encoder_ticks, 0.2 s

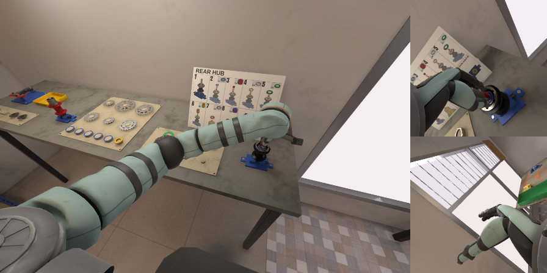R joints 48 138 11 141 -136 86 -18, 346 -276 588, 96 27 9, 28 -96 -4, 81, tips 13 -10 103, 18 89 104, 3 90 105. L joints 69 12 -48 82 63 -113 99, 543 -53 126, -1 0 -100, -100 4 1, 13, tips 12 -24 105, 21 -48 105, 5 -51 105. Torso joints 296. Base. Head 18 41. Camera 110 25 548, 67 24 -70, 31 -95 -2
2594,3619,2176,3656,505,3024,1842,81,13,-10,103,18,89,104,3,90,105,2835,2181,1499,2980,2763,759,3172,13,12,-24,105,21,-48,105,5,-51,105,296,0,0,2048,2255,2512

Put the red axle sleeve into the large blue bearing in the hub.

2594,3619,2177,3656,505,3024,1842,81,13,-10,103,18,89,104,3,90,105,2826,2181,1491,2977,2749,775,3167,0,14,-35,102,19,-44,104,5,-47,103,296,0,0,2048,2255,2512
